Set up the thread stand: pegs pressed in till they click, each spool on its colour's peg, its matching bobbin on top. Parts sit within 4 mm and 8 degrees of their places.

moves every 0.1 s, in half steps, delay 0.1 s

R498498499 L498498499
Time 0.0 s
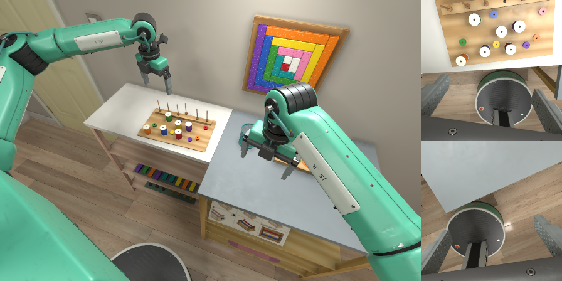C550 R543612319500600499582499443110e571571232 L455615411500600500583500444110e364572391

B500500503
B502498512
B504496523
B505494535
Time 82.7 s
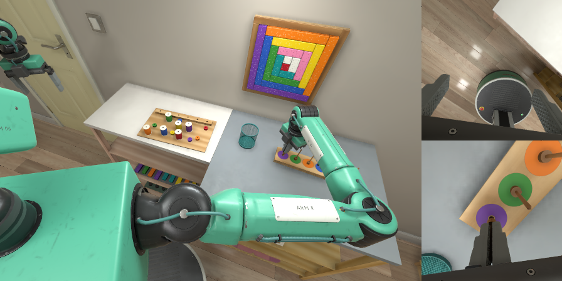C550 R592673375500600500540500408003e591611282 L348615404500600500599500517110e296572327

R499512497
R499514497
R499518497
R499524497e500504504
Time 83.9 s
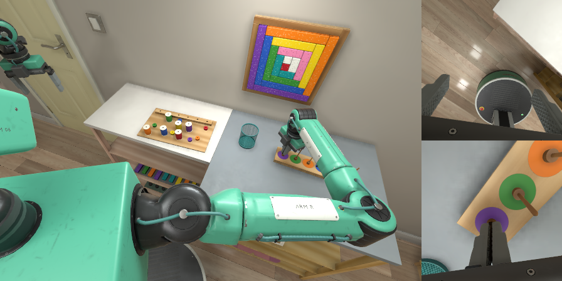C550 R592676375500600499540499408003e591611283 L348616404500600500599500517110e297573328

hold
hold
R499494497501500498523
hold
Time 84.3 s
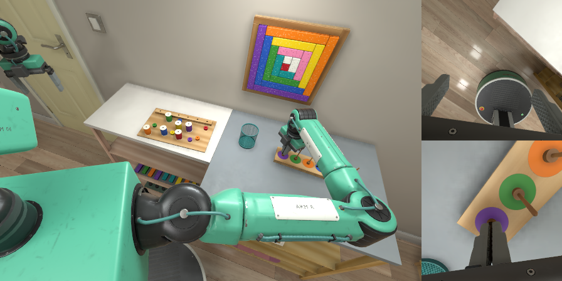C550 R592676375500600500540500408003e591611283 L348615404500600500599500517110e296572327

hold
hold
hold
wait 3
R495496497
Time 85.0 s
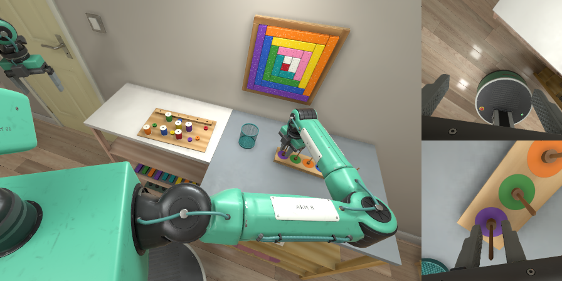C550 R592675375500600500540500408026e591611282 L348615404500600500599500517110e296572327

hold
R497498498
hold
hold
R499466497
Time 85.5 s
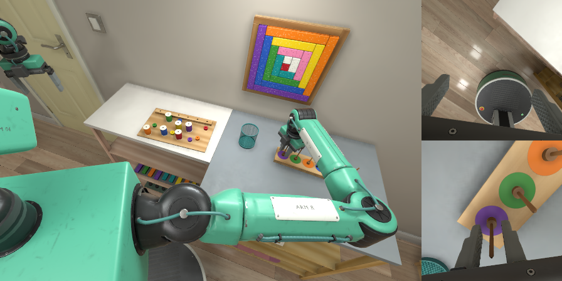C550 R591675375500600500540500408026e591611282 L348615404500600500599500517110e296572327

R498432499
R494406499e500504504
R484398500e500500512
R454412508e500494523
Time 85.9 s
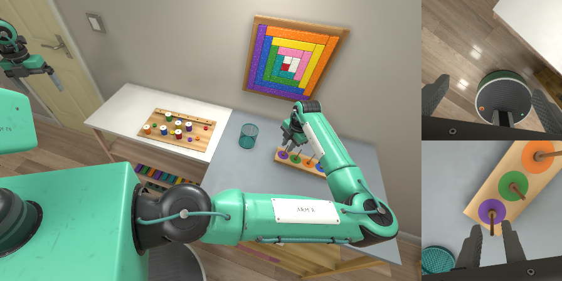C550 R591664375500600500540500408026e591611282 L348615404500600500599500517110e296572327

R421440517500500500524
R399470523
R389490524499500502500
R388498523
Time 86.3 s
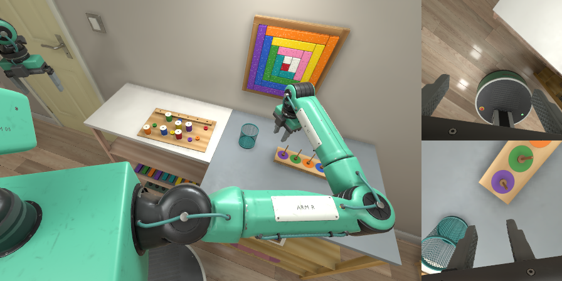C550 R574650380501600500540500408050e592607290 L348615404500600500599500517110e296572327

R389498522
R388498523
R388498523
R388498523
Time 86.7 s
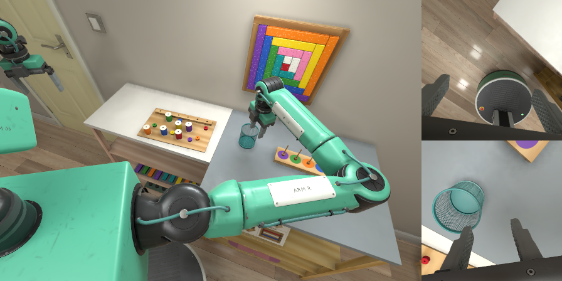C550 R553650385501600500540500408050e591602300 L348615404500600500599500517110e296572327

R389498524
R389498524e472458585
R388498523e462450591
R390496523e454454593
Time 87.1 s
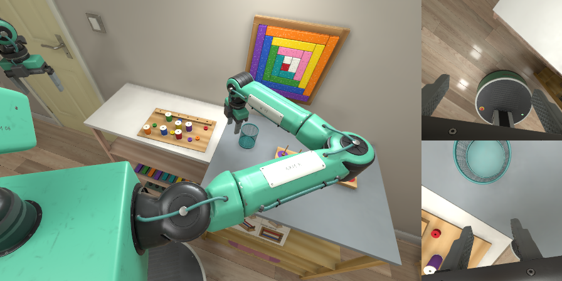C550 R530650391501600500540500408050e586594317 L348615404500600500599500517110e296572327

R390496523499498502500
R388498523
R389500524
R389498524e429470588
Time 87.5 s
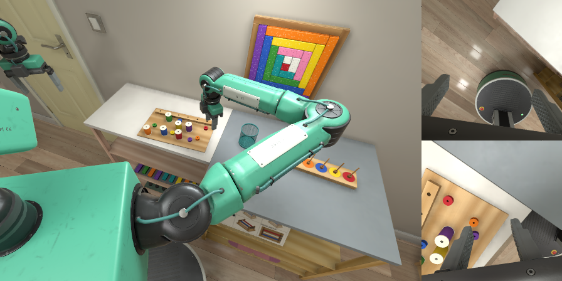C550 R506650396500600499541499409050e576585337 L348615404500600500599500517110e296572327

R390498523e425472584
R390504523e419480581
R398520522e418492575
R421550517e430510561
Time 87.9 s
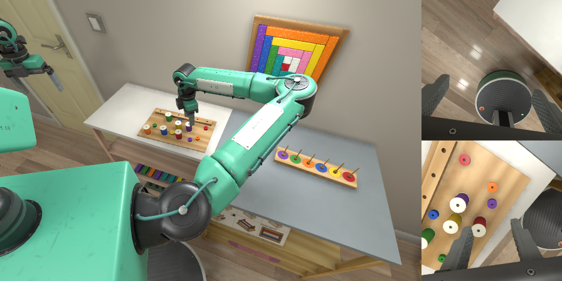C550 R482651402500600500541499409050e560579355 L348615404500600500599500517110e296572327

R446576510e448526546
R473578503
R491560499
R501530498
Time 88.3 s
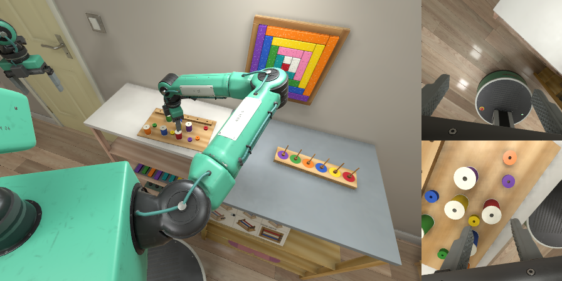C550 R469666405500600500541499409050e548585365 L347616404500600500599500517110e296572327

hold
R501498498
hold
hold
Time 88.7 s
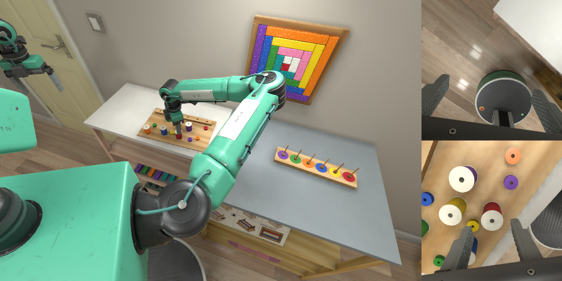C550 R469669405500600500541500409050e548585366 L347615404500600500599500517110e296572327

hold
R502500497
R504500498
hold
hold
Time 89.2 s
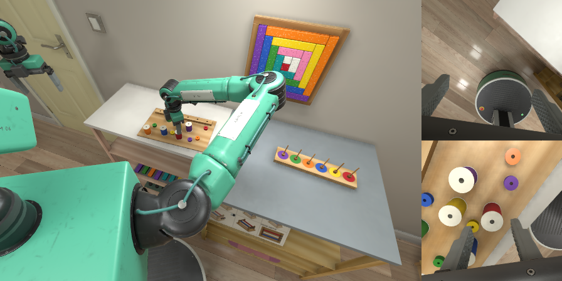C550 R470669405500600500541500409050e548585365 L347615404500600500599500517110e296572327

hold
R501514498
R501532498
R502538497
R501532498
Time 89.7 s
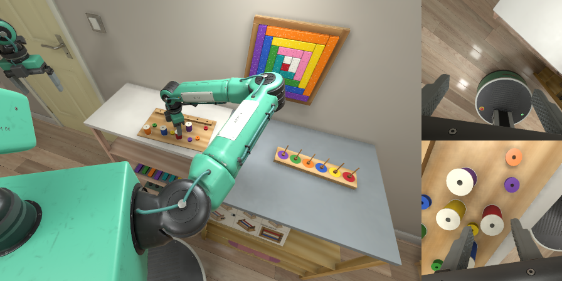C550 R470672405500600500541500409050e548587366 L347615404500600500599500517110e296572327

R501520498
R499510497
hold
hold
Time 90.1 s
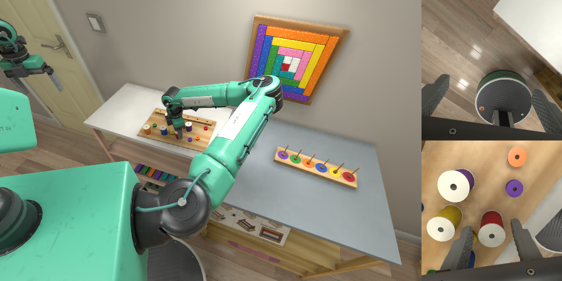C550 R470678405500600500541500409050e548590367 L347615404500600500599500517110e296572327

R501498498500500500477
hold
hold
hold
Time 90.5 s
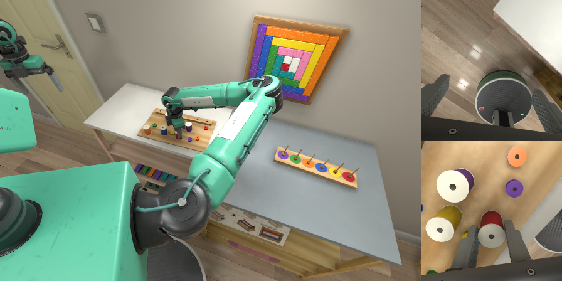C550 R470678405500600500541500409031e548590367 L347615404500600500599500517110e296572327

hold
R500498500500500500495
hold
R499498497
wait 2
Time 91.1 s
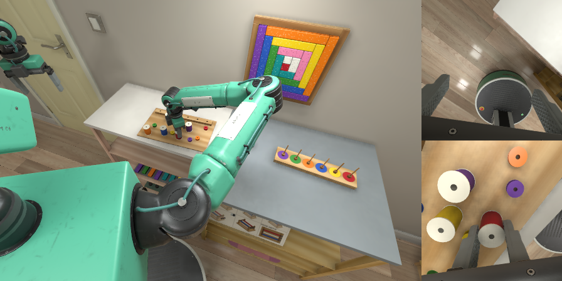C550 R470678406500600500541500409031e547590367 L347615404500600500599500517110e296572327

hold
R501468498500500500507e502480497
R506436497
R516410493
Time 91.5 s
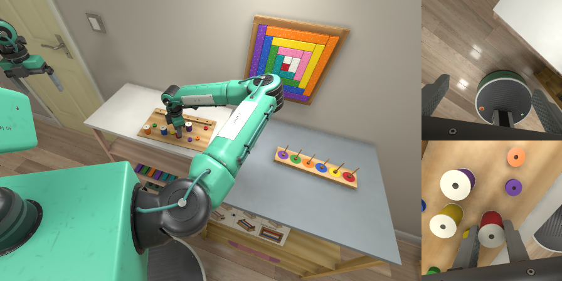C550 R470673406500600500541500409031e548588366 L347616404500600500599500517110e296572327

R528402488
R546404485
R565416479500500500500
R584436474e564486437
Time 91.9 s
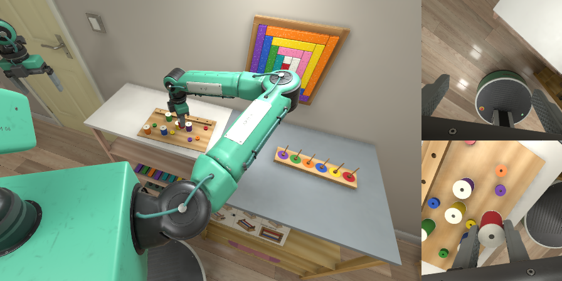C550 R480652402500600500541500409031e559580356 L347615404500600500599500517110e296572327

R594456469
R600474465
R604486467
R607494467
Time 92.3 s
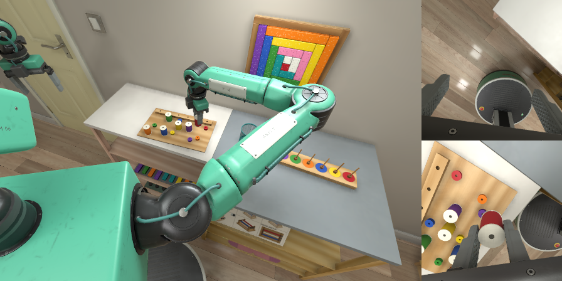C550 R501645396499600500541500409031e574583339 L348615404500600500599500517110e296572327

R605496466
R605496466501500498500
R604496467
R604496467
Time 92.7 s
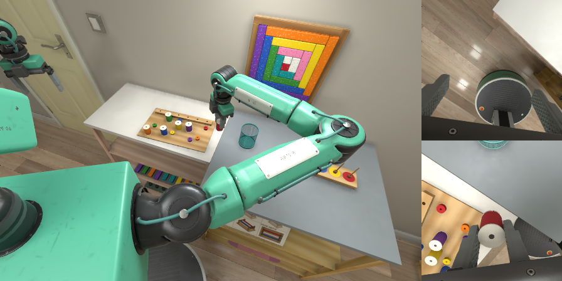C550 R521645389499600500541500409031e583590324 L348615404500600500599500517110e296572327

R604496467
R605496466
R603496465
R603496465e510540430
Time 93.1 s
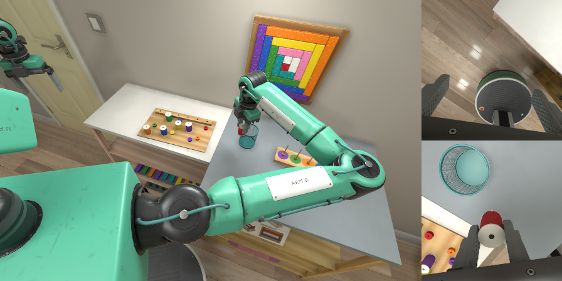C550 R543645382499600500541500409031e590599305 L348615404500600500599500517110e296572327

R604496467e505542438
R604496467e502540444
R604496467501502498500e499534449
R604496467e498528455
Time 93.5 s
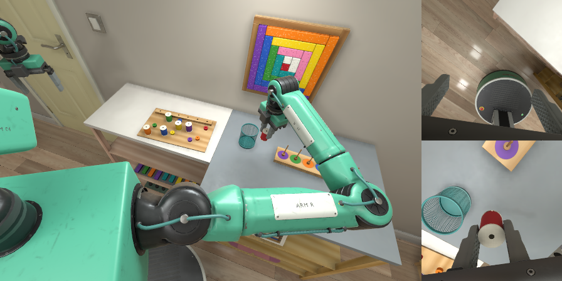C550 R566644375499600500541500409031e592609289 L348615404500600500599500517110e296572327

R602494466
R602494466499500497500e500500461
R602496466e500486463
R604496467e501478470
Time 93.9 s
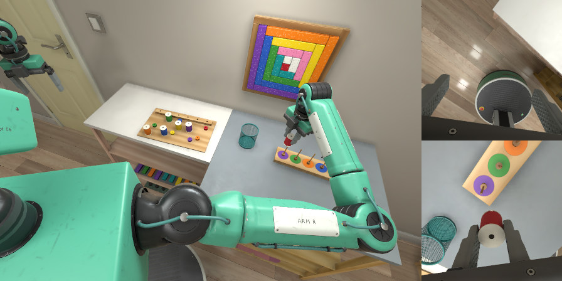C550 R588644368499600500540500408031e591613279 L348615404500600500599500517110e296572327

R604494467e501478475
R604494467e500486484
R604496467e500496493
R604496467e499500497
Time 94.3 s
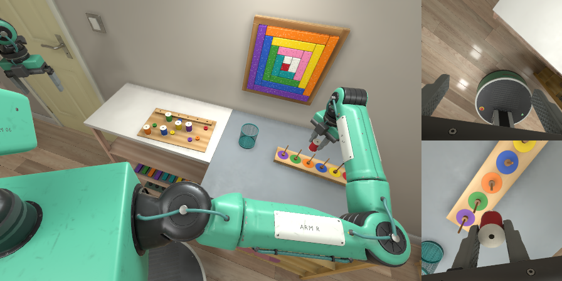C550 R611644360499600500540500408031e591610273 L348615404500600500599500517110e296572327

R605494466
R604494467
R603494469500500496500
R601496468e505488528
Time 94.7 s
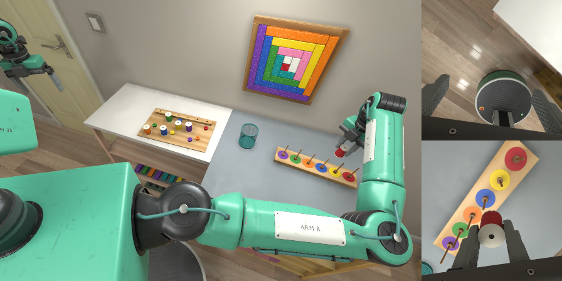C550 R637643352499600500540500408031e591608274 L348615404500600500599500517110e296572327

R596496470e503492534
R578496476e504490537
R557496482
R528494491
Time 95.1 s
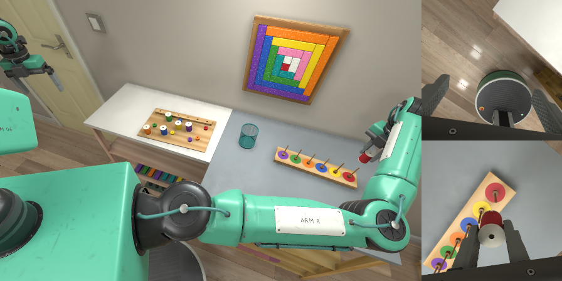C550 R653643347499600500540500408031e592606279 L348615404500600500599500517110e296572327

R508494498
hold
hold
hold
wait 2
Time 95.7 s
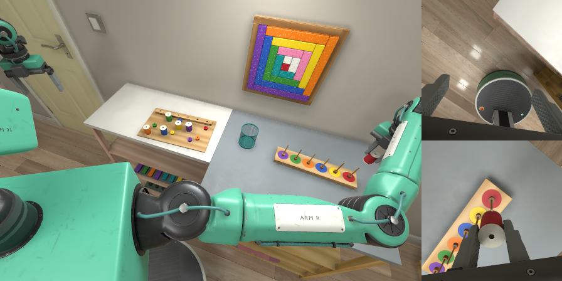C550 R655643346500600500540500408031e592606280 L348615404500600500599500517110e296572327

R496496500
hold
R498496499
hold
hold
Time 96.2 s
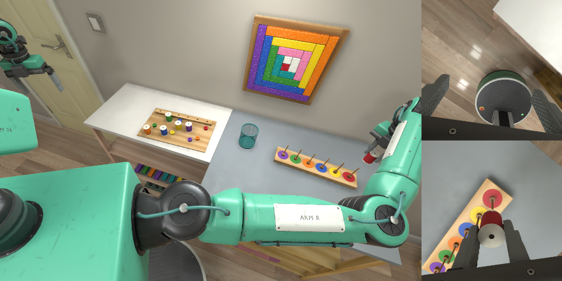C550 R655643347500600500540500408031e592606281 L348615404500600500599500517110e296572327

R496520495
R496542495
R497550494
R499546495
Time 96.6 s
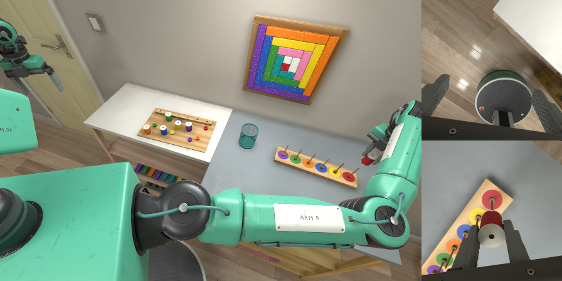C550 R655647347500600500540500408031e592606279 L348615404500600500599500517110e296572327

R499534497e501508503
R498522499
R497524498
R497534498
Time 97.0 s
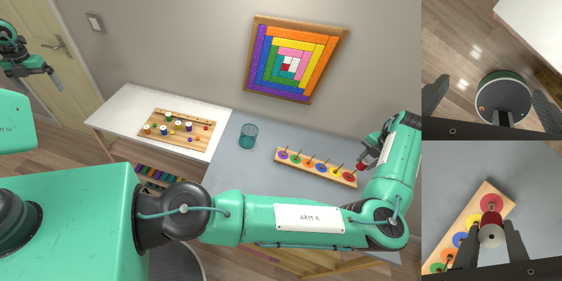C550 R655656346500600500540500408031e592607278 L348615404500600500599500517110e296572327

R498548499
R499558497
R499548497e500512507
R499528497e500510507
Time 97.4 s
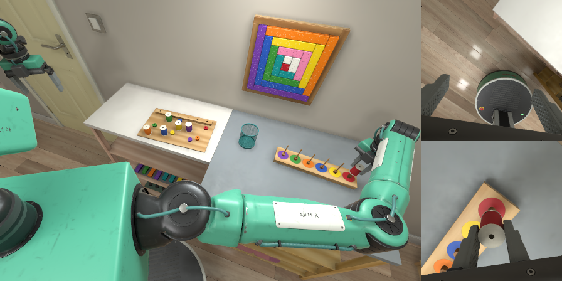C550 R654668346500600500540500408031e591609278 L348615404500600500599500517110e296572327

R499512497
R498506496500500500517
hold
hold
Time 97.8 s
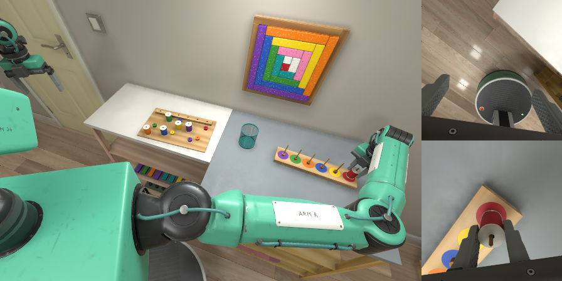C550 R655671346500600500540500408033e591609278 L348615404500600500599500517110e296572327

hold
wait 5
R498496496
hold
hold
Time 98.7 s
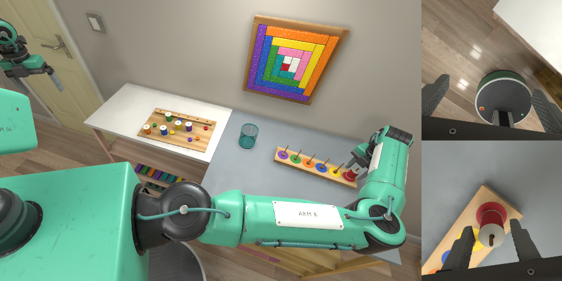C550 R654671346500600500540500408048e591609278 L348615404500600500599500517110e296572327

hold
R498466499
R493434500
R467420509
R441426519500500500503e499502486
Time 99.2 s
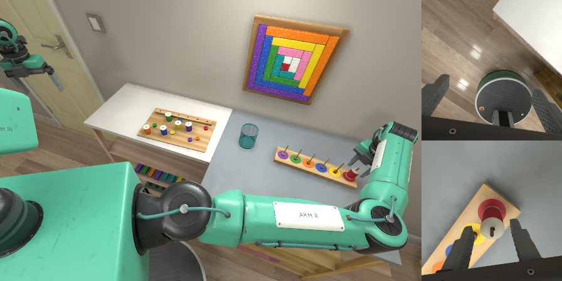C550 R653662347500600500540500408048e591608276 L348615404500600500599500517110e296572327

R414452529e498508483
R399480536e497510485
R392494540
R392498540
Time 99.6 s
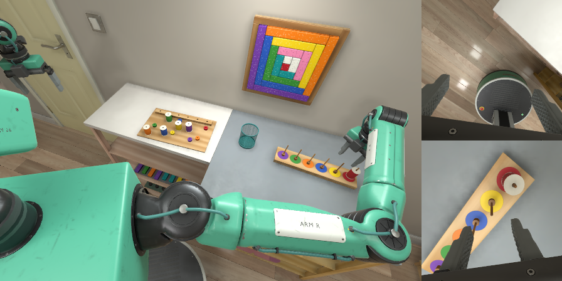C550 R638654353501600500540500408051e591609273 L348615404500600500599500517110e296572327

R390500539e501500503
R390500539501500503500e501500510
R389498540e502498517
R389498540e503494527
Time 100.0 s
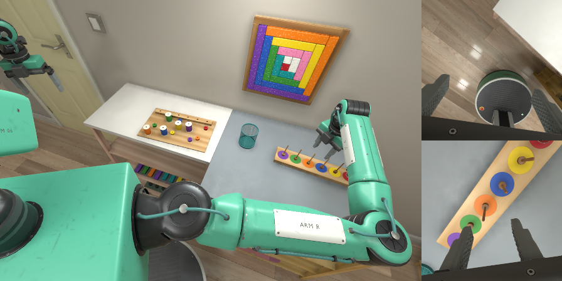C550 R613654363501600500540500408051e591609273 L348615404500600500599500517110e296572327

R390500539e503496532
R390500539
R389496540
R390498539
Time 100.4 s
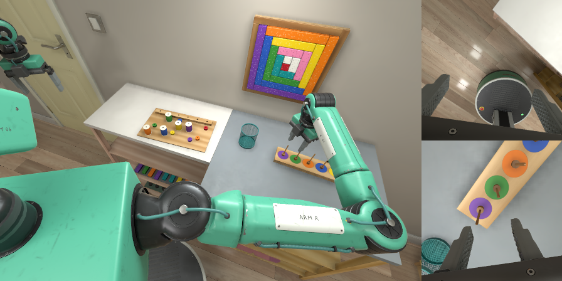C550 R592654371501600500540500408051e592608278 L348615404500600500599500517110e296572327

R391498537
R391498537
R393498538
R392498540
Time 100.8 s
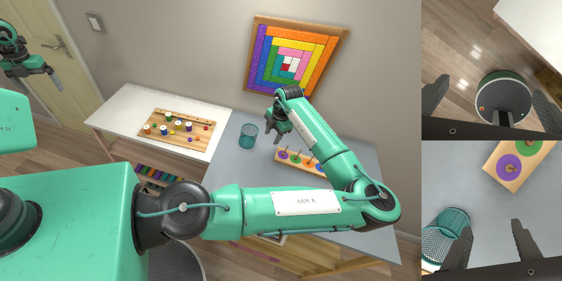C550 R570654380501600500540500408051e592604290 L348615404500600500599500517110e296572327

R390498539501500503500
R393498538
R393496538
R391496537e471472594 Le502502504
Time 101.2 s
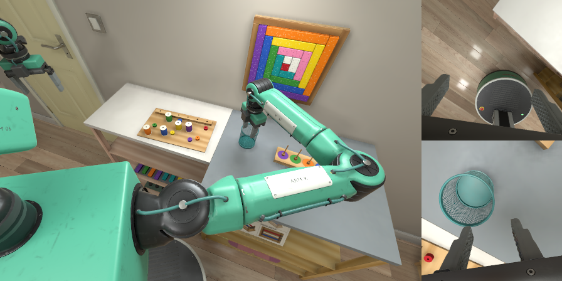C550 R547654389500600500540500408051e590599306 L348615404500600500599500517110e296572327

R390498539
R392496540500500500500
R393498538
R393498538e447476592
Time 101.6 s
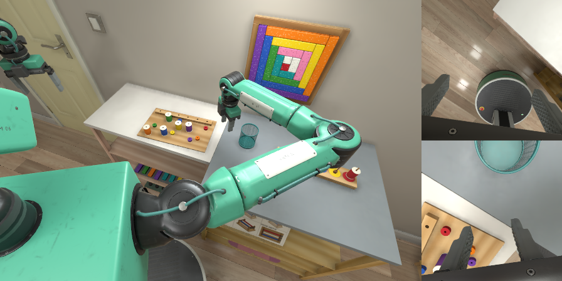C550 R521654399501600500540499408051e580593332 L348615404500600500599500517110e296572327

R393498538e437476593
R393496538e433478589
R393498538
R393498538
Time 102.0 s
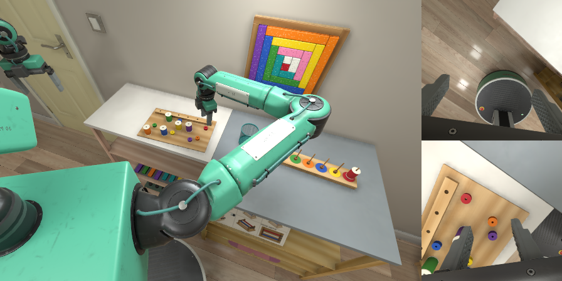C550 R501654407501600500540499408051e570589346 L348615404500600500599500517110e296572327

R393500538
R399506536
R410532532e421506561
R428556526
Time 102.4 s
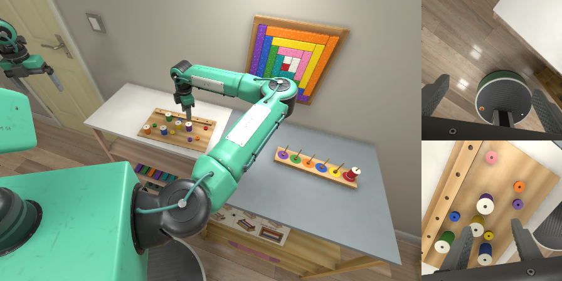C550 R479655416501600500540499408051e553587362 L347615404500600500599500517110e296572327

R460566514
R486558504
R498532499
hold
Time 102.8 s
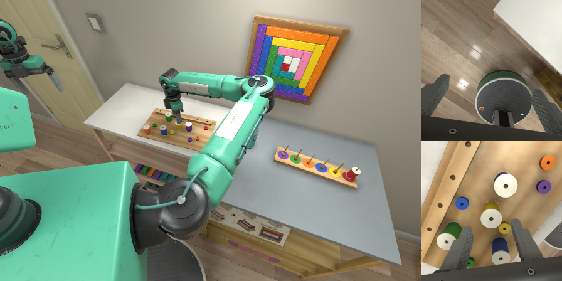C550 R468669420501600500540499408051e543593370 L347616404500600500599500517110e296572327

hold
R501498498
hold
hold
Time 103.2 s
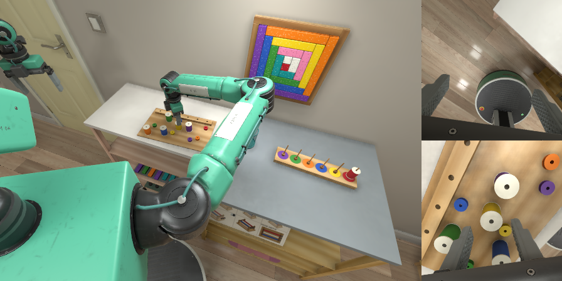C550 R468669420500600500540500408051e543593370 L347615404500600500599500517110e296572327

R504498498
R504500498
hold
R501498498
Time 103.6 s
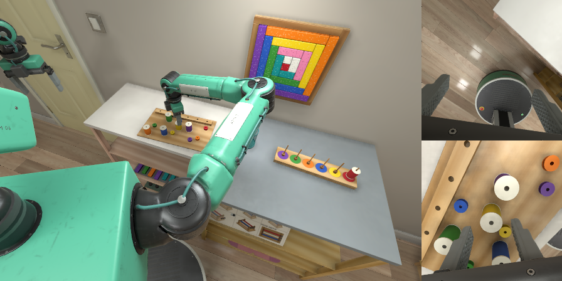C550 R469669420500600500540500408051e544593370 L347615404500600500599500517110e296572327

hold
hold
R501514498
R500528500
R500536500
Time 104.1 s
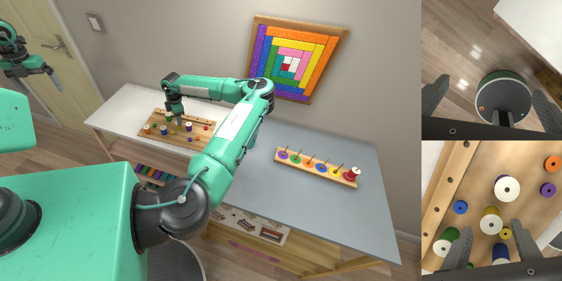C550 R469671420500600500540500408051e544593370 L347615404500600500599500517110e296572327

R501532498
R499522497
R499510497
hold
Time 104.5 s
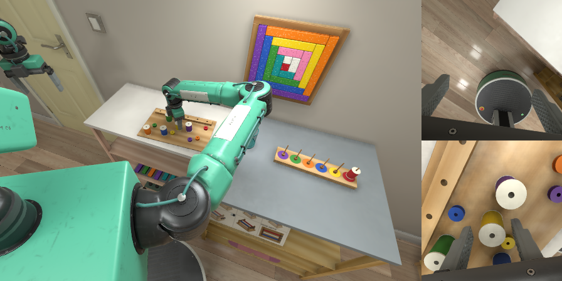C550 R469677420500600500540500408051e543597370 L347615404500600500599500517110e296572327

hold
R501498498500500500476
hold
hold
hold
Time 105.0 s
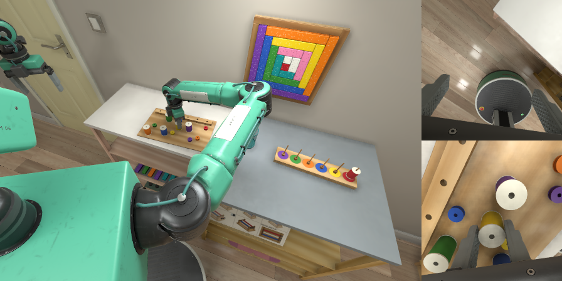C550 R469678420500600500540500408031e543597370 L347615404500600500599500517110e296572327

hold
R499498497500500500495
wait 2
R501468498500500500507
R504434498e505470496
R507406495e513458489
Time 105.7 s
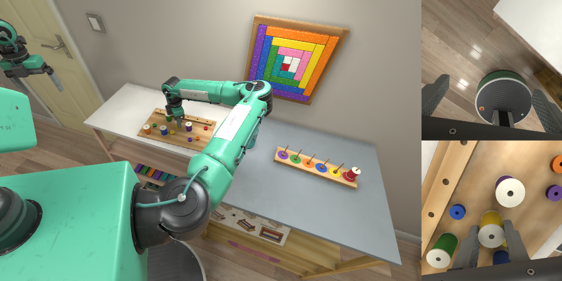C550 R469671420500600500540500408031e543594370 L347615404500600500599500517110e296572327

R518396489e519452483
R540400482
R565416475
R586440466
